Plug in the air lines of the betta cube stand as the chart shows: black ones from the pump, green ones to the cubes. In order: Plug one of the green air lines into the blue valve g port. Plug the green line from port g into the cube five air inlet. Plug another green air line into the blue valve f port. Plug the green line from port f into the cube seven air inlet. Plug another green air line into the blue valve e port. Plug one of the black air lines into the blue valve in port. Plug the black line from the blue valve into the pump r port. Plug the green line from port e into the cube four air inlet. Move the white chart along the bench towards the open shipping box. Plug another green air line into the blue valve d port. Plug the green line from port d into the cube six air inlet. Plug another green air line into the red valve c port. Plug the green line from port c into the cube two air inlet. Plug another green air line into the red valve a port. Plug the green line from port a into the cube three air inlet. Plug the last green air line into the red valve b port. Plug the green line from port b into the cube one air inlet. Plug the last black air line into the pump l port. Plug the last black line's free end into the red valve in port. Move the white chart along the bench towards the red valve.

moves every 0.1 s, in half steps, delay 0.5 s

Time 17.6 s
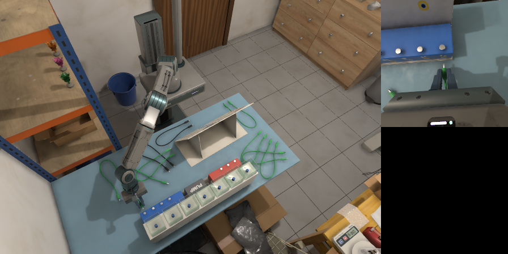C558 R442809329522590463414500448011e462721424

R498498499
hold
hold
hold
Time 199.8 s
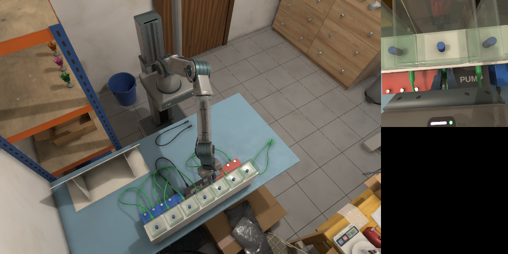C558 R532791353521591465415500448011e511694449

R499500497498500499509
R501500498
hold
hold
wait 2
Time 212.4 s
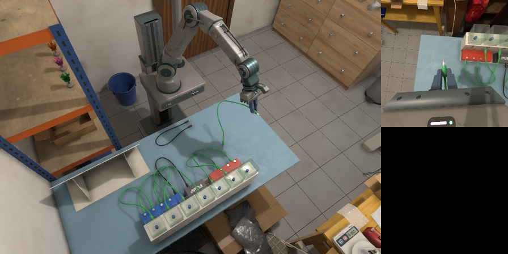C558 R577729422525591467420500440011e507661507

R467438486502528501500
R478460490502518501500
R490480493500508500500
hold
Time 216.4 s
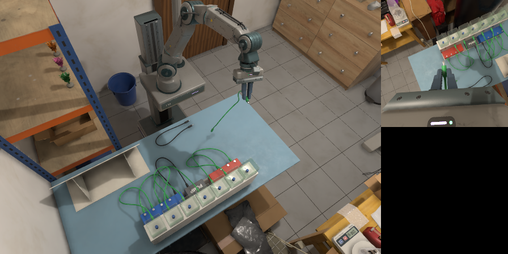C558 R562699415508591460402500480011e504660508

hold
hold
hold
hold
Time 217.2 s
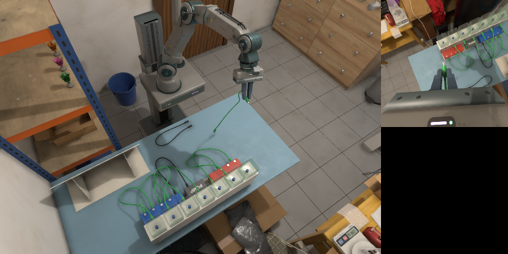C558 R562699415508591460402500480011e504660508

hold
hold
hold
hold
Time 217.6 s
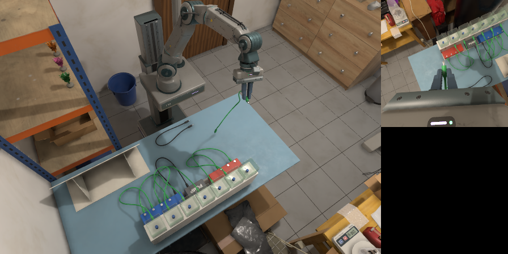C558 R562699415508591460402500480011e504660508

hold
hold
hold
hold
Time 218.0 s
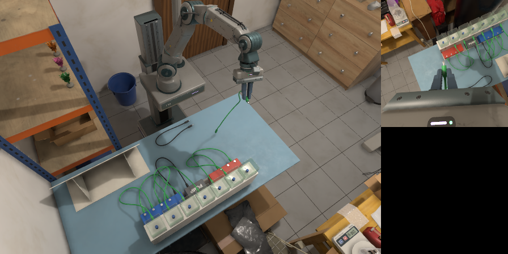C558 R562699415508591460402500480011e504660508

hold
hold
hold
hold
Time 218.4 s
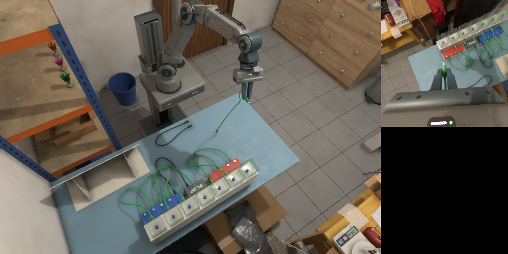C558 R562699415508591460402500480011e504660508

hold
hold
hold
hold
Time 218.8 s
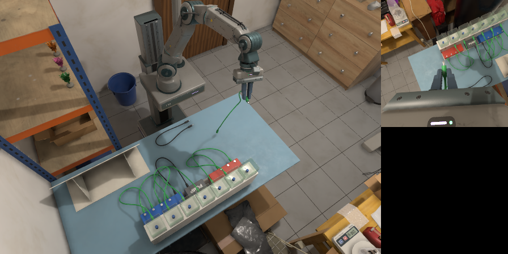C558 R562699415508591460402500480011e504660508

R497514496
R495532493500498500500
R491558487500494500500
R486580482500492500500e502500501
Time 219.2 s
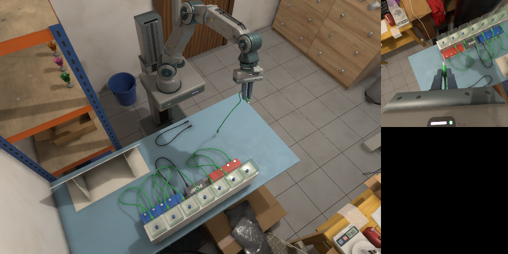C558 R562699415508591460402500480011e504660508

R485596481500490500500
R485602480500490500500
R484604479502490501500
R482604478502490501500
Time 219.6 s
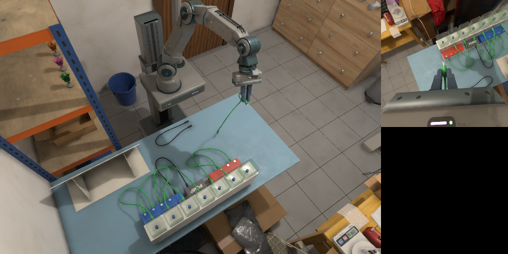C558 R561706413509591460402500478011e504659508

R484604479500490500500
R484602479500490500500
R484604479500490500500
R484604479500490500500
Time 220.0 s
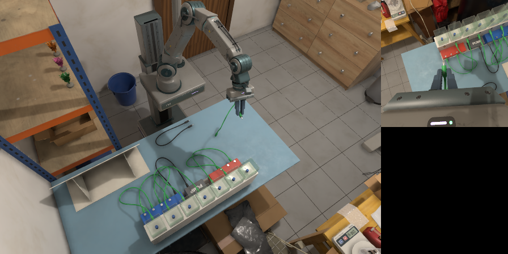C558 R558727409512591461404500471011e506660506

R484604479500488500500
R484604479501488498500
R484604479501490498500e521528443
R484604479500490500500e517532437
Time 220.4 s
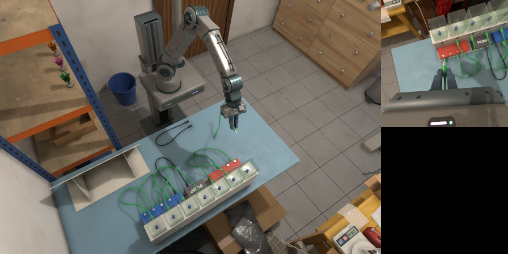C558 R554749404514592462407500464011e510663500

R485604480500490500500e508534428
R484604479500490500500
R485598480500490500500
R489592481500492500500
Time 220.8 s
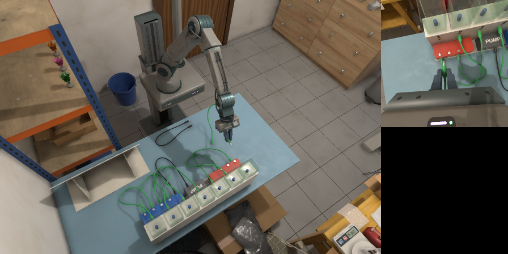C558 R551772400517592464410500457011e514668489

R494580484
R502564487501498498500
R503544493
R502528496500498500500
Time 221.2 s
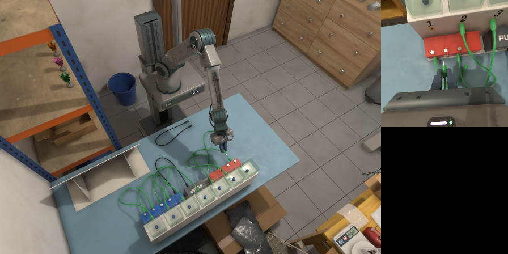C558 R548794396519592465413499450011e515676473

R501512498
hold
hold
hold
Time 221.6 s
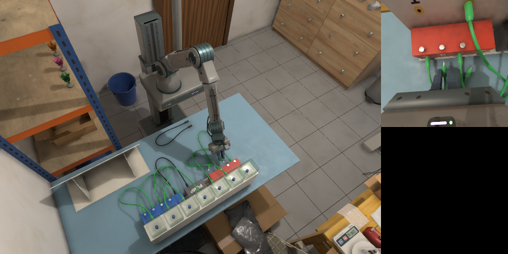C558 R547808393520592466414500448011e514684461

R503498495
R507498490
R509500486
R511500486
R510500483
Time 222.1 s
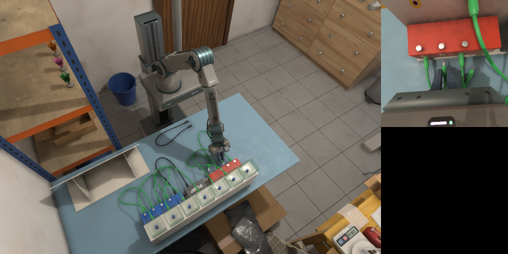C558 R548809393521592466415500448011e514685460

R508500484
R508500488
R507500490
hold
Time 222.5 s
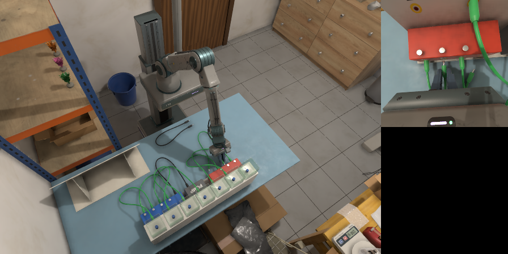C558 R549809390521592466415500448011e516686460

R505500494
hold
R503500493
hold
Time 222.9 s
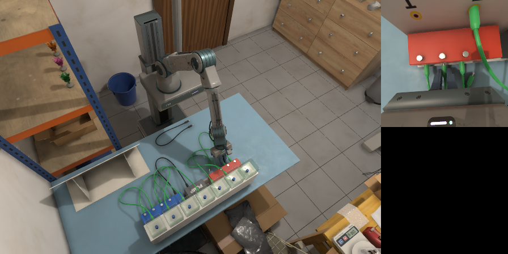C558 R550809388520592467415500448011e517687459

R508500488
R510500483
R511500481
R511502481
hold
R504500491
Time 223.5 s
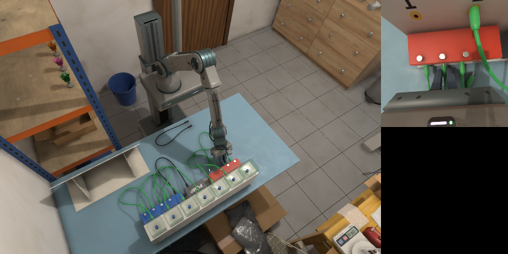C558 R550809388520592467415500448011e517688459

R503500495
R501500498
hold
R501500498
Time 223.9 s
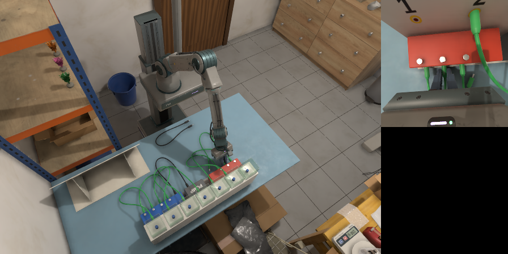C558 R551809387520592467415500448011e518689459

hold
hold
R501500498498500499510
R501500498498500499509
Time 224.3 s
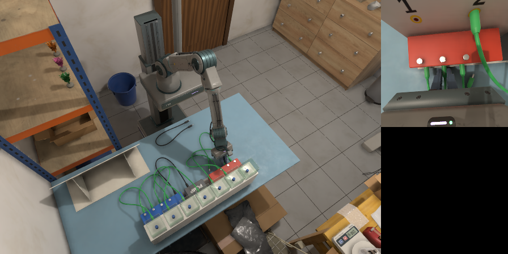C558 R551809387520592467415500448011e517688459

hold
hold
hold
hold
hold
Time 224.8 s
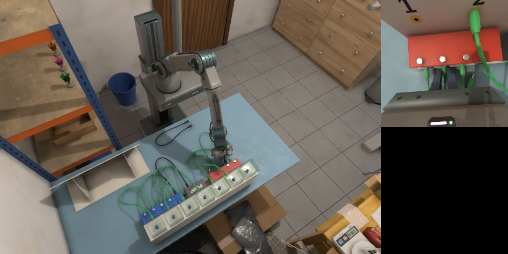C558 R551809387521592466415500448020e517688459

hold
R498492504
R493482510
R482466524
R466456539504500502500
R442460561512504508500
R421476582524506514500
R406498594541510522500
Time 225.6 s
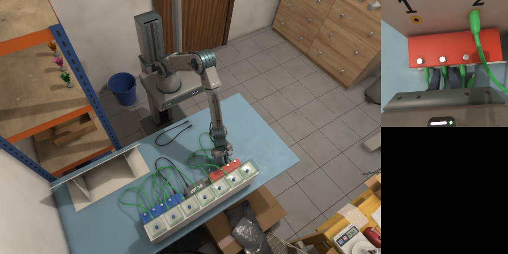C558 R551808387521592466415500448020e516686460

R398514595551512529500e524500525
R413530583547512527500e529518500
R436540563537508520500e524526483
R461542535522506510500
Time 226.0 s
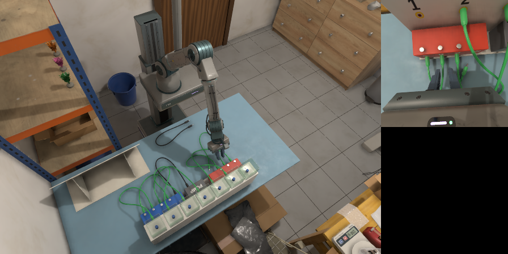C558 R541800398517594471414500449020e512677469

R484534515509502504500
R496518505504500502500
R500506500
hold
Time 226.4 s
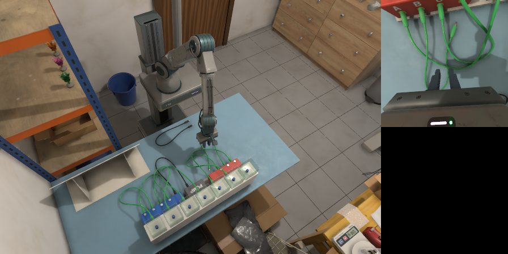C558 R523804416500600501410500456020e516678470

hold
R502500501
hold
hold
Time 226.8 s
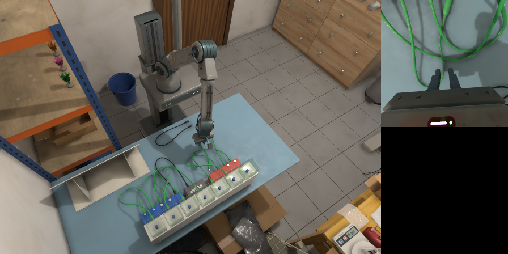C558 R520810419496600508410500457020e518681467

R502500501
hold
hold
hold
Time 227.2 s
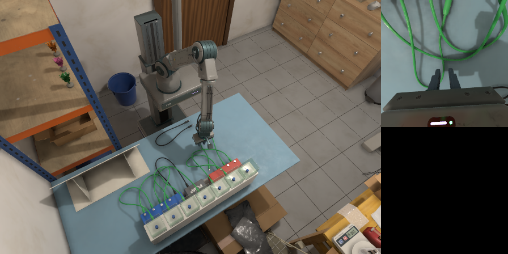C558 R520810419496600508410500457020e518681467

R500510500
R502522501
R502532501
R502532501
R499526502
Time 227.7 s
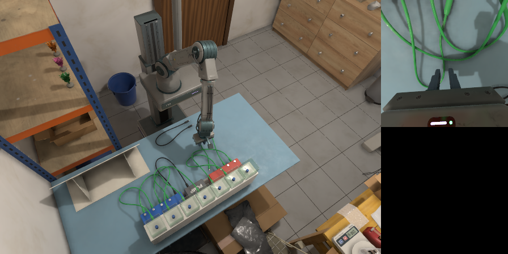C558 R520810419496600508410500457020e518681468

R500516500
R500508500
R500504500
hold
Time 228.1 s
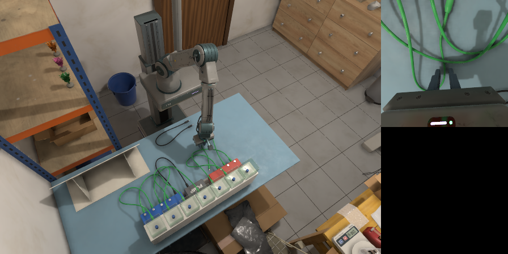C558 R521816419496600508410500457020e519685465

hold
R500504500500500500480
hold
hold
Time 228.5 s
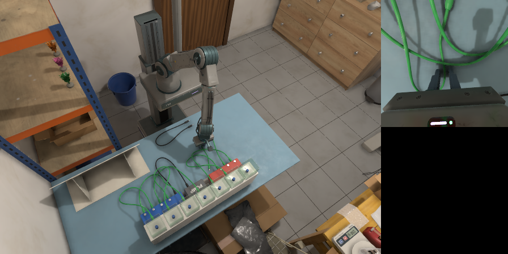C558 R521817419496600508410500457020e520686463

hold
hold
hold
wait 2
R502502510500504500500
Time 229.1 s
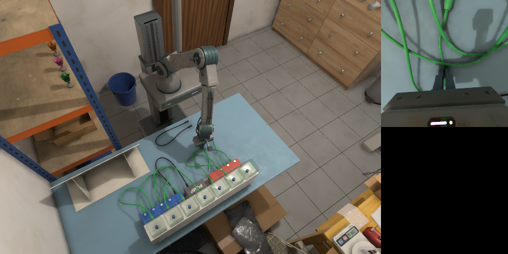C558 R520817419496600508410500457005e520686463

R500498522500508500500
R498494541502514501500
R495488551502520501500
R497484556500524500500
R499484562500526500500
R504482564500530500500
R513480564500534500500
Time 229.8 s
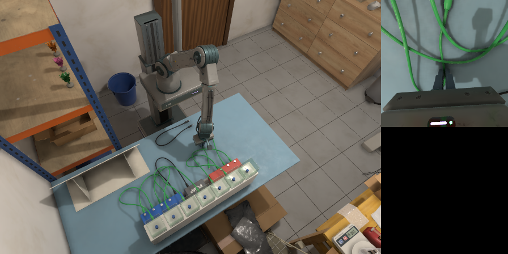C558 R520817424496600508407500462005e520684466

R523478567502538501500
R531476568502540501500
R537476567501542498500e508476566
R536476564501542498500e504478564
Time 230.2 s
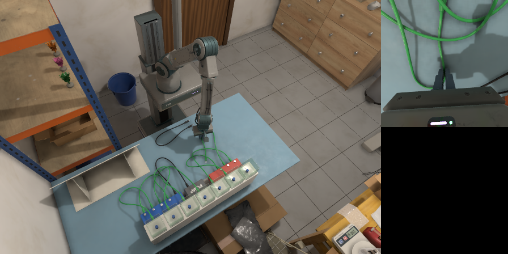C558 R520814436498600508402500481005e519678474

R531480555500544500500
R529486541500548500500
R527496518500556500500
R524504501502560501500
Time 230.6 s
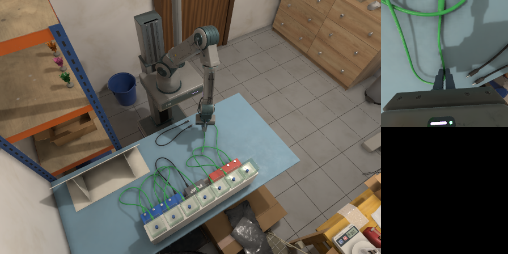C558 R527809450501600509401500511005e520673486

R521510488503558499500
R517514484501554498500
R509522478498544499500
R499530475498534499500
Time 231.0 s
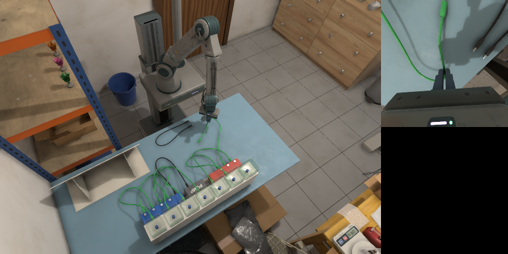C558 R533806459504600507411500545005e521670496

R495534473500524500500
R490534475500518500500
R492526480500512500500
R494516488500508500500
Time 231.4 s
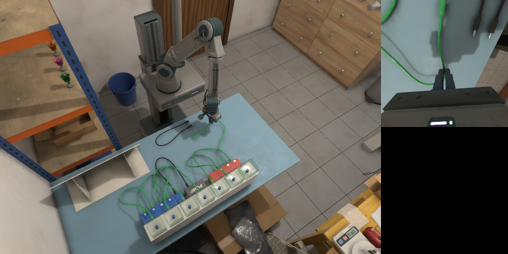C558 R536809456507600506435500576005e526674495

R498508495
hold
hold
hold
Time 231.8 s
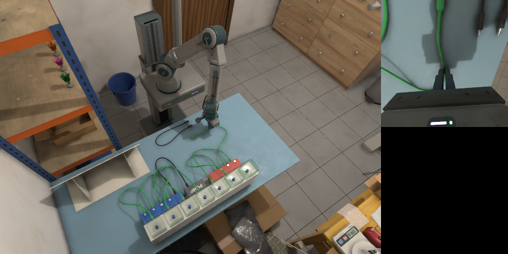C558 R535816451507600505447500585005e529679488

hold
hold
R500500500500500500519
hold
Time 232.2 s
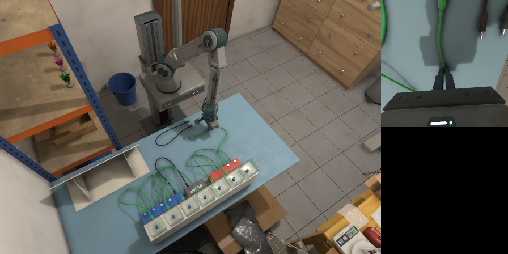C558 R535817450507600505448500585005e530680487

hold
hold
hold
hold
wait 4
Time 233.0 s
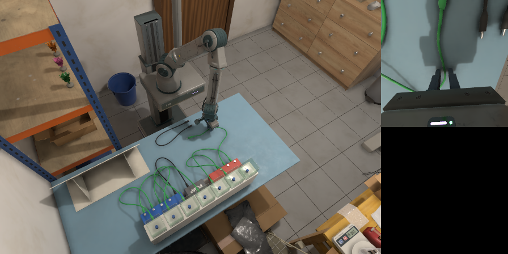C558 R535817450507600505448500585024e530680487

R498492499
R495484497499502502497
R485472490496504505500
R468464483492506512500e502488541
R440460467486512524500e521500557
R417460456483516536497
R402462446479520543500
R400468445480522546500
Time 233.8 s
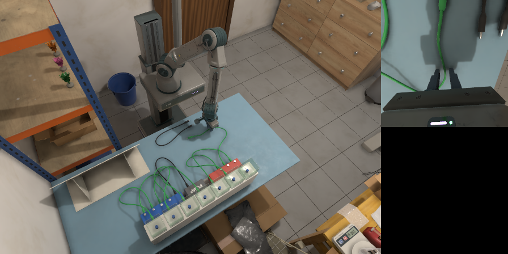C558 R534814449506600504449500586021e529678490

R415486455484518539500
R439506466488514530500
R465520481494508517500
R486524493
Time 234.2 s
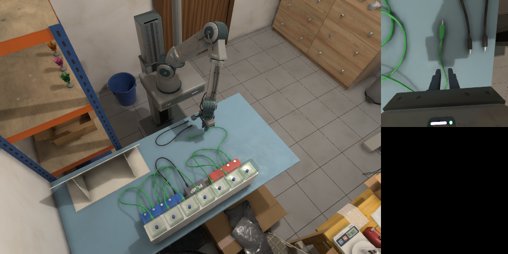C558 R520806442488599495457499590018e535681501

R496516500499500502500
hold
hold
R500500500
